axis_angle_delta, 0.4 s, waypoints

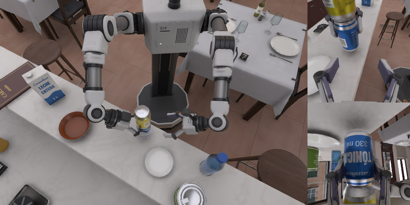R 672 -197 97, 7 81 -58, -100 9 0, 60. L 667 -99 77, -21 -86 -47, -95 29 -10, 87. Camera 964 -186 818, -49 5 -87, 8 100 1

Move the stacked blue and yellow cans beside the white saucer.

right position: -0.1 0.0 0.1; rotation: 0.82 -0.55 0.15 0.1; gripper: 5.1
left position: 1.3 -4.1 -2.3; rotation: -0.48 0.58 0.66 12.5
